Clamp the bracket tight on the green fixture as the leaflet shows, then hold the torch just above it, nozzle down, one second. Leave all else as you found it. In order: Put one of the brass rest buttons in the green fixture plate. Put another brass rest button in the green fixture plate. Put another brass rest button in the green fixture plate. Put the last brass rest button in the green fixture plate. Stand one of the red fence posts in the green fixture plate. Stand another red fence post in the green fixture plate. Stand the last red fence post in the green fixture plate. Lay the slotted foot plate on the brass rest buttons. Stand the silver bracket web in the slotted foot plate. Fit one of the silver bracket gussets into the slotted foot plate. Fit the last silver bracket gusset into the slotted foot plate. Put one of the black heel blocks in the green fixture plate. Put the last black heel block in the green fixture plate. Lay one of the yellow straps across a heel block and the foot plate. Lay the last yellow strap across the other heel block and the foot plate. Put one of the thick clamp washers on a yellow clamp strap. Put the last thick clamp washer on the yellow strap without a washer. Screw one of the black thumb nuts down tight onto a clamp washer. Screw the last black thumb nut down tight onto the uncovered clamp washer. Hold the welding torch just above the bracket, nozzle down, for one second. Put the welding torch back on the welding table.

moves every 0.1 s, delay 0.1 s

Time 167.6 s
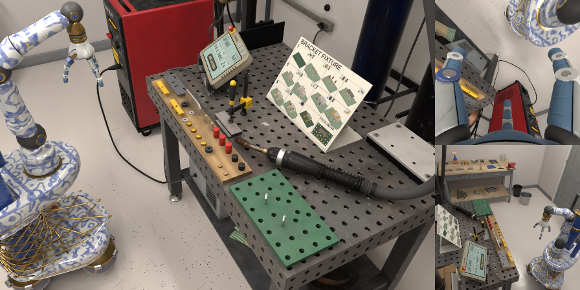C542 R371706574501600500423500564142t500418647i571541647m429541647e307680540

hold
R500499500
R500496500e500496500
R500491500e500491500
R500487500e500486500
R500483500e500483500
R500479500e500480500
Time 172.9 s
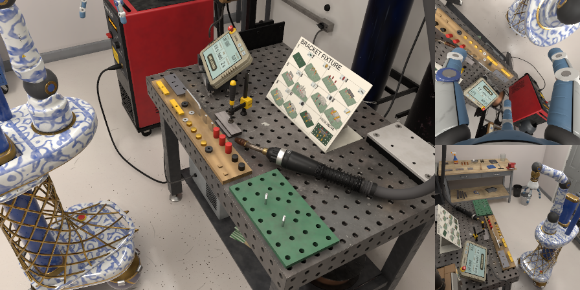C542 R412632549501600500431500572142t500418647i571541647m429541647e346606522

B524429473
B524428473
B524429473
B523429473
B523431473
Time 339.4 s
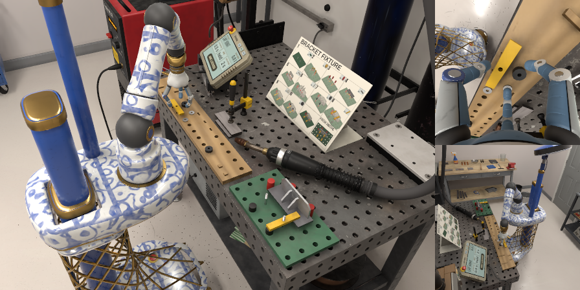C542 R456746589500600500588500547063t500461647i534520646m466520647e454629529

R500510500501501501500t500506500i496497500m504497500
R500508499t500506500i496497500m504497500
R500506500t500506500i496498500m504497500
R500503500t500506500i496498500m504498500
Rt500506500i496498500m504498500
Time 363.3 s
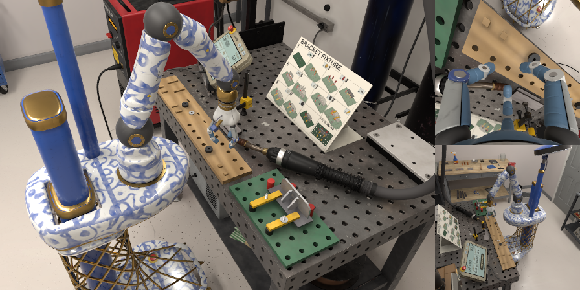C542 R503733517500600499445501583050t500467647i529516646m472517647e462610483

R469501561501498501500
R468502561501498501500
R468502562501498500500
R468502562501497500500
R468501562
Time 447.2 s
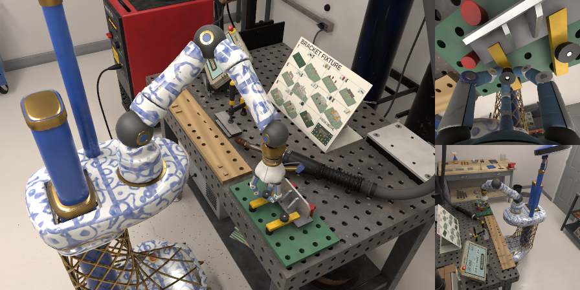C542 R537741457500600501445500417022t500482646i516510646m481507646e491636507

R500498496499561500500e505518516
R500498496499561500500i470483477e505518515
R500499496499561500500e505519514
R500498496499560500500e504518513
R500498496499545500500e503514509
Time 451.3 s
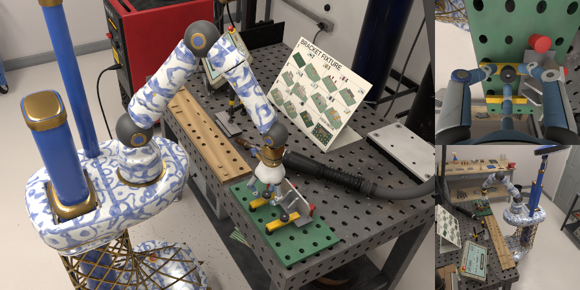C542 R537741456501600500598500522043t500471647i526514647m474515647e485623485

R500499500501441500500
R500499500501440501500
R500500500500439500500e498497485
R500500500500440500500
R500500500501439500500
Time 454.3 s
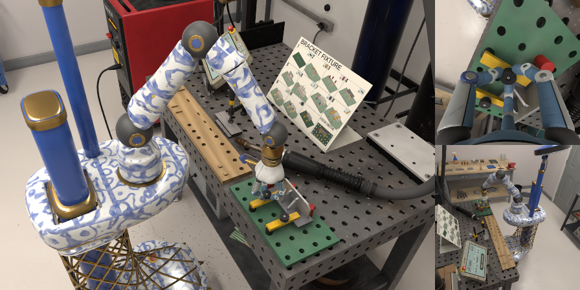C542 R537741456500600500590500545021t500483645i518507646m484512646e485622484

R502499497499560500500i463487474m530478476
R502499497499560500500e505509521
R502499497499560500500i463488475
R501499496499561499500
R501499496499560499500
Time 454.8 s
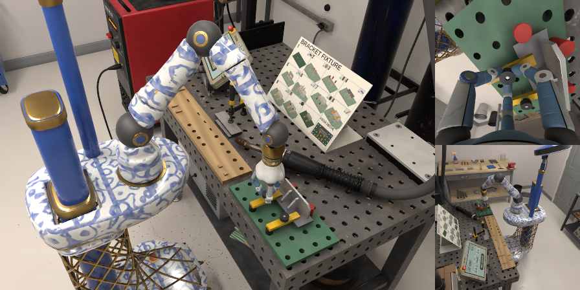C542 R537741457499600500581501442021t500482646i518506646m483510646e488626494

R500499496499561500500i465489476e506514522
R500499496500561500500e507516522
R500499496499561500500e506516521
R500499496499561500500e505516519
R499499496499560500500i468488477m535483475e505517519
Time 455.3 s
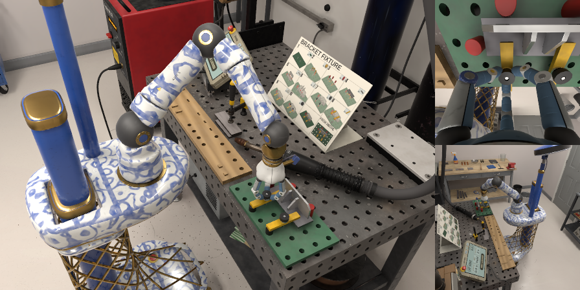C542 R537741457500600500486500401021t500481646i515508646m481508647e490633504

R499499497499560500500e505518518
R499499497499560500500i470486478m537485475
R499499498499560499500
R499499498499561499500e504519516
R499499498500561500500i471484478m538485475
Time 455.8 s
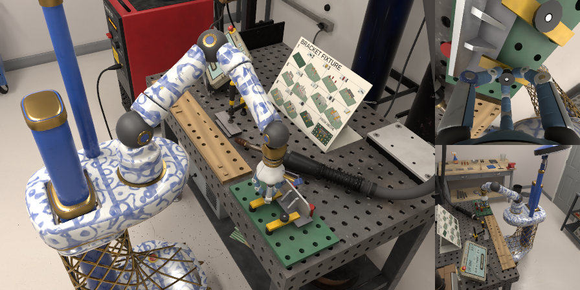C542 R537741456500600500403500476021t500483645i514510646m480508647e493644515

R500499498500557500500
R500499498499536500500
R500498498499514500500
Ri469483476m537483474
hold
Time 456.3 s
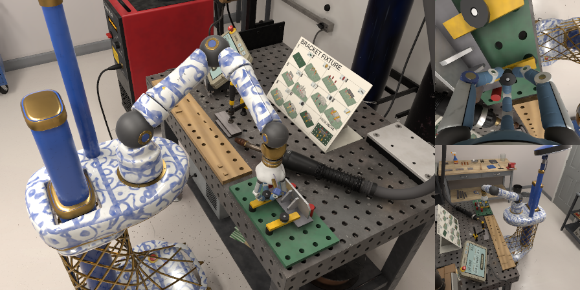C542 R537741456500600500408500540021t500484645i515510646m481510647e494649518

R500500500500500500500
hold
hold
hold
R500499499499497500500t499520489i473486481m532485479
R500498498499495500500t500509496i487494494m515493494
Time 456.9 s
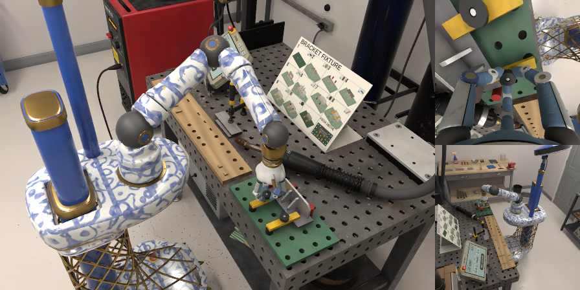C542 R537741456500600501408499540021t500484645i515509646m481510647e494649518

R500498498499493500500t500499500i500499500m501500500
R500499498500490500500t500499500i501500500m500501500
R500499499500484500500t500498500i502500500m500501500
R500500499500477500500t500498499i502500499m500501499
R500500500500462500500t500495500i505502500m499502499
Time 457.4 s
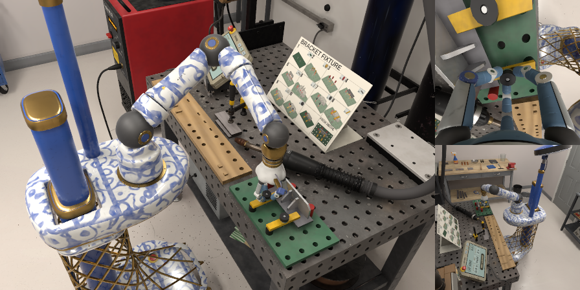C542 R537741456500600500403500525026t500482646i516511647m477511648e494647516

R500500500500448500500t500491501i508504500m496505499e496486490
R500499500500441500500t500491501i508504500m497505498
R499500500500440500500t500494501m498503499
R499500500500439500500m500500499
R500500500500440500500m501499500e495484484
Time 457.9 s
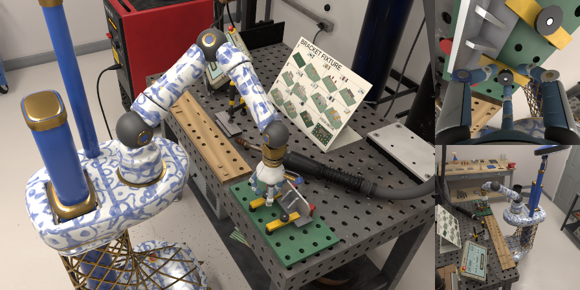C542 R537741456500600500419500441043t500471646i524514646m474516646e492639510

R500499501500440500500
R500499501501440500500
R500499500501439501500
R500500499500440501500
R500500500500439500500e495488482
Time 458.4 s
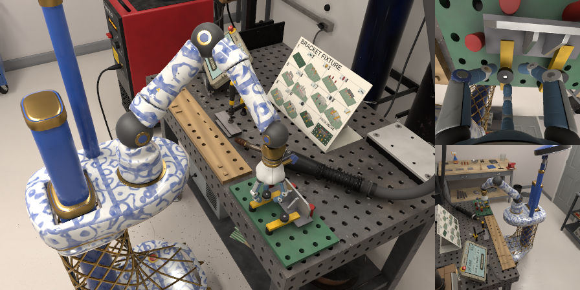C542 R537741456500600500515500401043t500471647i526515646m475515646e489631500

R500500501501440500500
R500499500501440500500
R500500500500439500500
R499500500500440500500
R499500501501440500500e496493483
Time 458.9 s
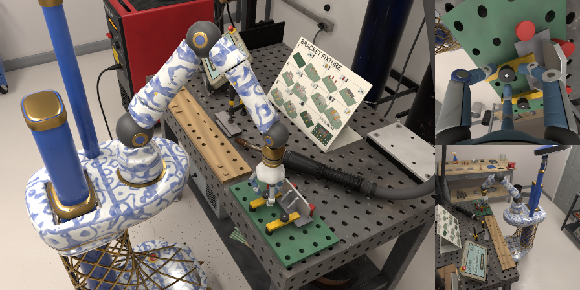C542 R537741456500600500595500468043t500471647i526515646m475515646e487625490

R500499500501440500500
R500500500500439500500
R500500500500440500500
R500500500500441500500
R500499500501440500500
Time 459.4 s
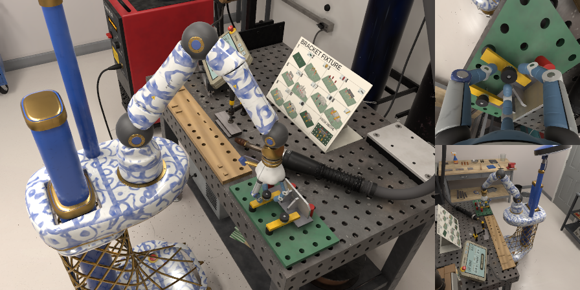C542 R537741456500600500573500568043t500471647i526515646m475515646e485622480

R500499500501440500500
R500500500500440500500e498498486
R500500501500440500500
R500500501501440500500
R500499500501444500500
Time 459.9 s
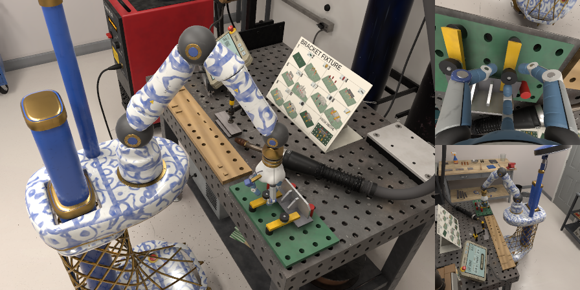C542 R537741456500600500473500596043t500471647i526515646m475515646e483620472

R500499500500463500500
hold
hold
hold
Rt500503500i498499500m501499500
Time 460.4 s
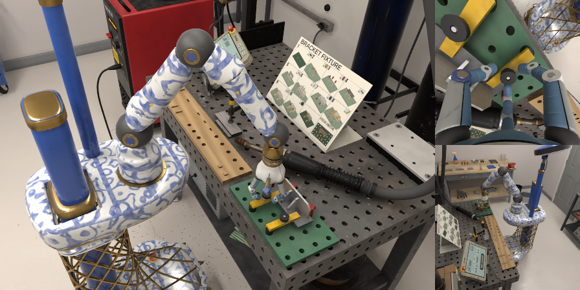C542 R537741456500600500427500569043t500471647i526515646m475515646e483620467

R500500500500502500500t500505500i496498500m503498500
R500500500500504500500t500505500
R500500500500505500500t500505500i496498500m503498500
R500500500500507500500t500505500i496498500m503498500
R500500500500510500500t500505500i496498500m503498500
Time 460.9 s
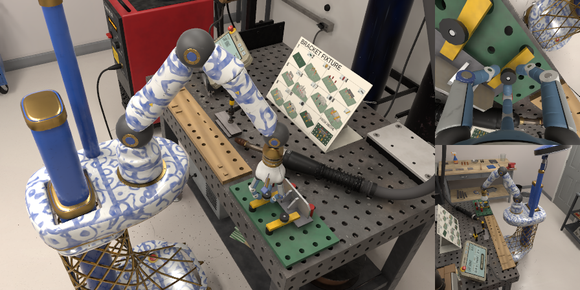C542 R537741456500600500431500573033t500477647i521513646m478513646e483620468

R500500500500515500500t500505500i496498500m503498500
R499500499500523500500t500505500i496498500m503498500
R499500500500538500500t500499500i501500500m503498500e501501513
R500500500500552500500t500505497i494497497m506496497
R500500500499558500500t500515492i481490489m519488489
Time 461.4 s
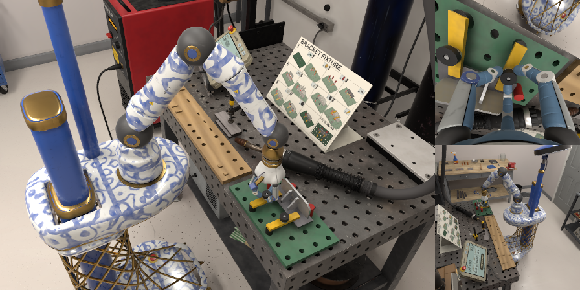C542 R537741456500600500471500596026t500481647i519510647m481512647e483620471

R500500499499560500500t500525486i469484479m528483480
R501499500499560500500t500526485i466483476m530481478
R501499500500560500500
R502499499500560500500i467485477m529480478
R502499499500560500500e505505520
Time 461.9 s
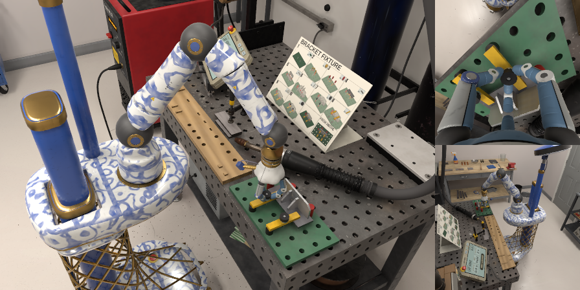C542 R536741456500600500571500571021t500484645i518508645m483512645e484621479

R502498498499561500500i466486477
R503499498499560500500
R503499497499560500500i466487477m528480479
R503498497499560500500
R502499496499560499500i465488477m527480479
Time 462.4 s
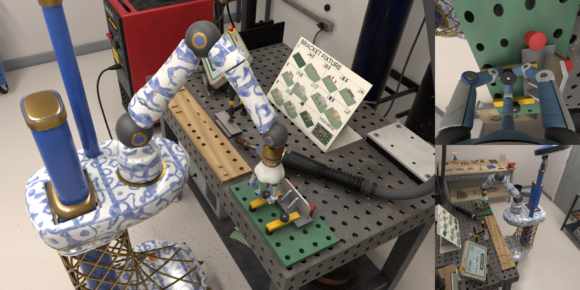C542 R536741457499600500592501460021t500483646i518507645m483510645e487625491

R502499496499560499500e505511522
R502498495499560500500
R501498495499561500500
R500499495499562500500i468489478m529482478
R500499495498561500500
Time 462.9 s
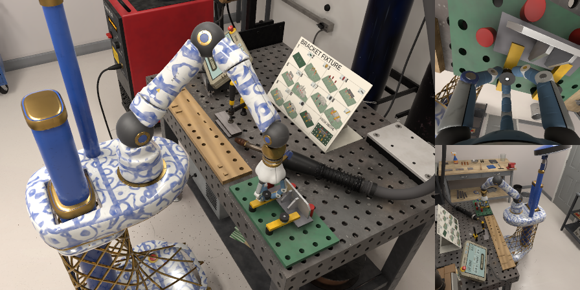C542 R537742457500600501508501400021t500482646i515508645m481508645e490631501

R499498495498561500500i469488479m531484478e505517522
R499498495499560500500e505518521
R498499496499560500500i472486480m533486477e505518519
R498498496499560500500e505518517
R498498497499560500500e504518516
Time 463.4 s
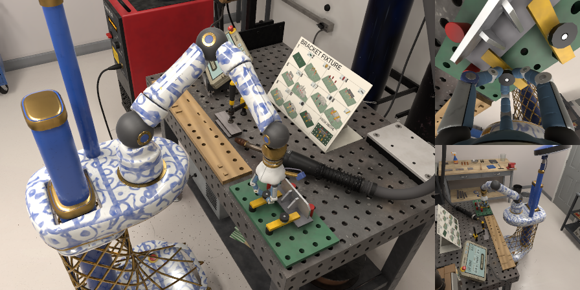C542 R537742456500600501421500438021t500483646i513510645m479507646e492639510

R499498497499560500500t500526484i473485480m535487477
R499498498499560500500
R499498498500556500500t500525485i474483480e505518513
R499498498500536500500
R500498498500514501500t500524486i472483479
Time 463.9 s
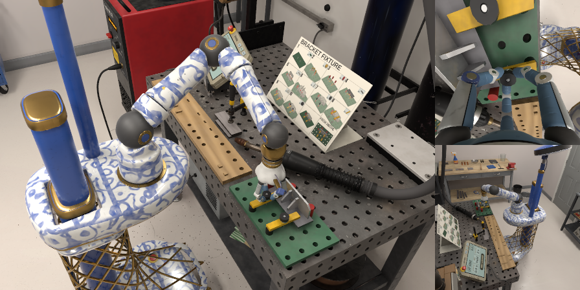C542 R537742456501600501406500535021t500485645i514511646m480510646e494648517

hold
hold
R499498499499498500500t500518490i478486485m527487484
R499498499499495500500t500506497i492495496m510495496
R500498499500493500500t500499500i501500500m500501500
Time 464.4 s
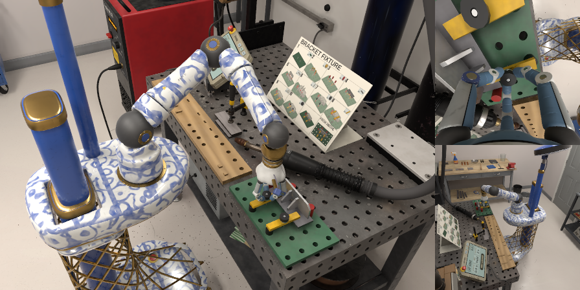C542 R537742456500600500407500538022t500484646i515511646m479510646e494649518

R500499499500490500500i501500500m500501500
R500499499500484500500t500499500i502500500m500501500
R499499500500476500500t500498500i502501500m500501500
R499500500500462500500t500493500i505502500m497503500
R499500500500449500500t500488500i508503500m494506499
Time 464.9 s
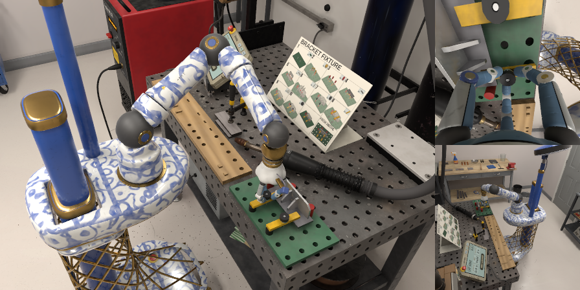C542 R537741456500600500400500510028t500481646i517512646m476511647e494647516

R499500500500441500500t500489500m494506499e496484487
R500499500500439500500t500494501m498503500
R500500500500439501500t500499500i503501500m501500500
R500500500500440501500m503498500
R500499500500440500500t500501500
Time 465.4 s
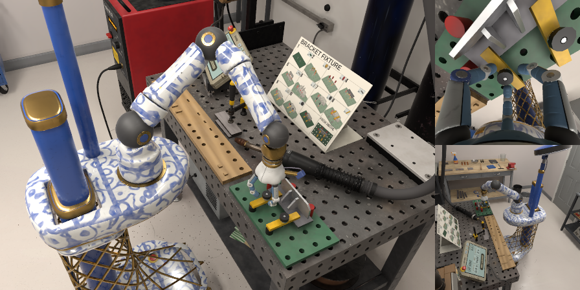C542 R537742456499600500443500418045t500470646i525515646m472516646e492638509

R500499500501440500500e494485482
R500499500501439500500
R500500500500440500500
R500500500500441500500
R500500501500440500500
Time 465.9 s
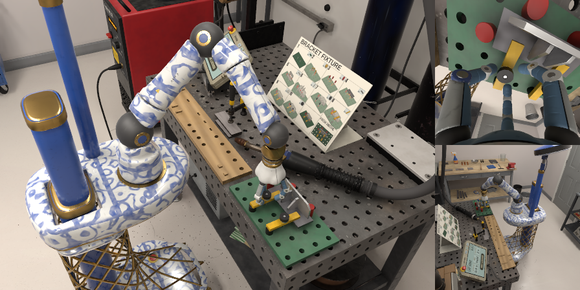C542 R537741456500600500546500411043t500471647i526515646m474515646e489630499

R500499501501440501500
R499499500501440501500e497491482
R500500500501440500500
R500500500500440500500
R500500500500440500500
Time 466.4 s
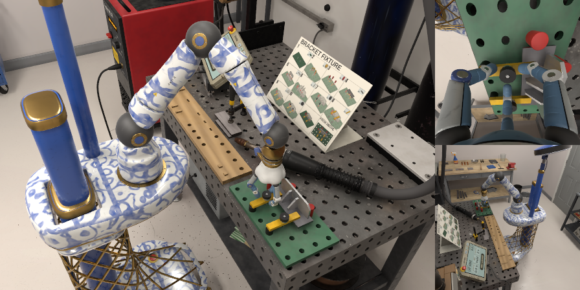C542 R537741456500600500600500500043t500471647i526515646m474515646e487624488

R500499501501440500500
R500500500501440500500
R500500500501440500500e496496485
R499500500500440500500
R500499501500440500500
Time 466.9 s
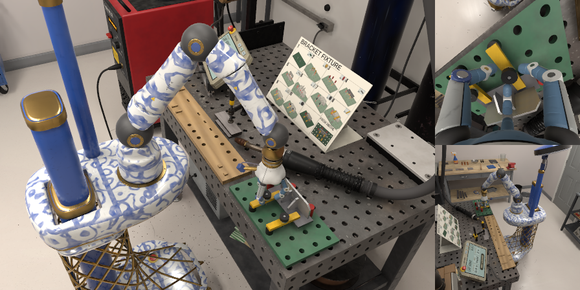C542 R537742456500600500547500588043t500471647i526515646m474515646e485621479

R500499500500439500500
R500500500501440500500
R500500500501440500500
R500500500501444500500
R500499500500465499500
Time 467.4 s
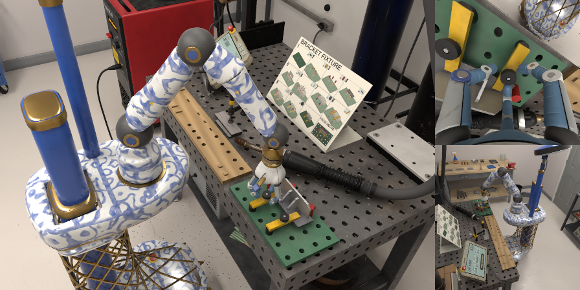C542 R537741456500600500444500583043t500471647i526515646m474515646e483620470

R500499500500486499500
hold
hold
Rt500503500i499499500m502499500
R499500500500502500500t500505500i497498500m504498500
R500500500500504500500t500505500
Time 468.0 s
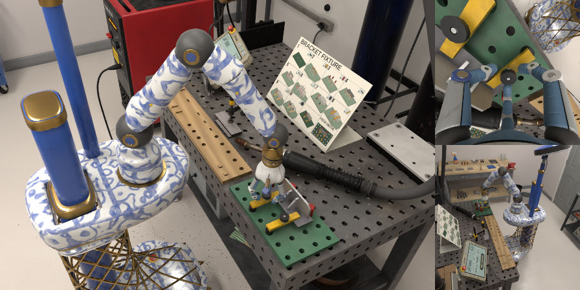C542 R537741456500600500428500569043t500471647i526515646m474515646e483620467

R500500500500505500500t500505500i497498500m504498500
R500500500500507500500t500505500i497498500m503498500
R500500500500510500500t500505500i497498500m503498500e502500506
R500500500500515500500t500505500i497498500m504498500
R500500500500523501500t500505500i497498500m504498500
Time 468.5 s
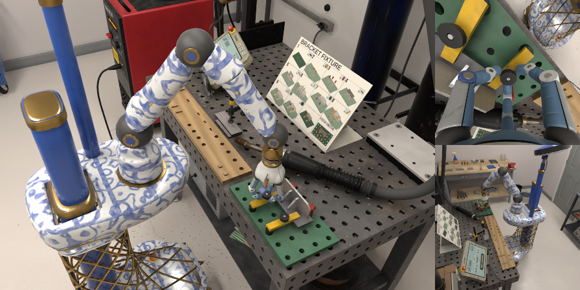C542 R537741456500600500436500577030t500480647i521512646m479512646e483620468

R500500500500537501500t500499500i497498500m499501500
R500500500500550500500t500499500i497498501
R499500500499557500500t500506497i494498498m507495497
R500500500499559500500t500518492i481491489m520488489
R501500500500559500500t500526486i470485479m531481480
